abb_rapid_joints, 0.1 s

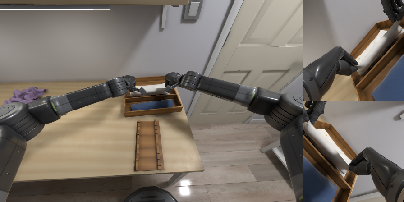R joints 95 40 -93 89 41 -40 48, 690 -140 83, 37 3 -93, 85 38 35, 0, tips 15 40 125, 21 53 126, 4 49 127, -12 47 122, -28 49 110. L joints 90 30 -85 93 29 -60 62, 671 80 82, 36 3 -93, -91 23 -35, 0, tips 14 -38 125, 23 -50 126, 3 -50 126, -12 -47 122, -28 -49 109. Torso joints 176. Base. Head -3 36. Camera 169 -5 498, 69 -4 -72, -5 -100 1
T_ROB_R: MoveAbsJ [95.5,39.7,-93.2,89.4,41.4,-39.9,48.4], vmax, fine, tool0;
T_ROB_R: g_MoveTo 0.0;
T_ROB_R: Set_thumb [14.9,40.1,125.3];
T_ROB_R: Set_index [20.8,53.0,126.3];
T_ROB_R: Set_middle [4.2,49.2,126.6];
T_ROB_R: Set_ring [-12.5,46.7,121.9];
T_ROB_R: Set_little [-27.9,48.7,109.6];
T_ROB_L: MoveAbsJ [89.5,30.5,-85.5,93.0,28.7,-60.2,61.9], vmax, fine, tool0;
T_ROB_L: g_MoveTo 0.0;
T_ROB_L: Set_thumb [14.1,-37.9,124.9];
T_ROB_L: Set_index [22.6,-50.1,125.6];
T_ROB_L: Set_middle [3.5,-49.8,125.6];
T_ROB_L: Set_ring [-12.3,-46.8,121.5];
T_ROB_L: Set_little [-28.1,-49.4,108.8];
Set_torso [176.3];
Set_base [0.0,0.0,0.0];
Set_head [-3.0,36.0];

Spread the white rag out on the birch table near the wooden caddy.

T_ROB_R: MoveAbsJ [94.2,38.8,-93.1,87.5,40.1,-38.6,48.6], vmax, fine, tool0;
T_ROB_R: Set_thumb [16.0,54.2,121.0];
T_ROB_R: Set_index [20.0,44.6,123.4];
T_ROB_R: Set_middle [4.7,43.9,123.9];
T_ROB_R: Set_ring [-12.5,47.4,121.1];
T_ROB_R: Set_little [-27.8,48.6,109.7];
T_ROB_L: MoveAbsJ [88.6,30.1,-85.6,91.3,27.6,-58.6,61.8], vmax, fine, tool0;
T_ROB_L: Set_thumb [16.3,-51.6,120.4];
T_ROB_L: Set_index [20.7,-41.3,122.3];
T_ROB_L: Set_middle [3.8,-48.1,124.9];
T_ROB_L: Set_little [-27.9,-49.3,108.7];
Set_base [0.0,-0.1,0.0];
Set_head [-3.0,36.1];
